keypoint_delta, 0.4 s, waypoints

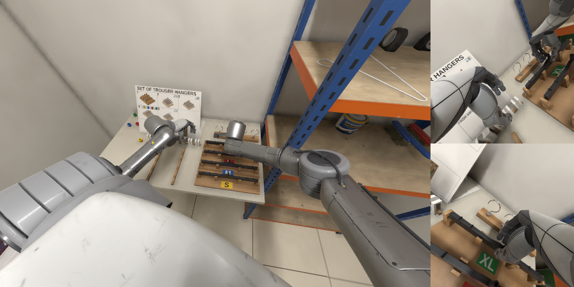R 85 664 548, 0 100 -1, 10 1 99, 20, tips 16 32 134, 25 69 135, 6 68 135, -11 68 131. L -146 611 547, 16 98 12, -48 18 -86, 54, tips 13 -16 134, 25 -88 136, 7 -85 135, -11 -43 71. Base. Head 33 51. Camera 1593, 0 78 63, 100 0 0

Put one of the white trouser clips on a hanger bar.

R504454458499500495499501506t500498500i500502500m500503500r500504500 L545533545491492486442515470t501492500i500511500m500510500r500500500 B500500500
